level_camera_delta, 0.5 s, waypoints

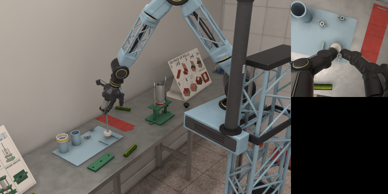R -218 767 1503, -31 92 22, 45 -6 89, 3, tips 0 -16 176, 30 105 171, 0 11 178, -30 105 171. Base. Camera 1729, -1 42 91, 100 1 0

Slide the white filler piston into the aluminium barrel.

R570400550497521502497t500518491i500490505m500472485r500492504 B499500500
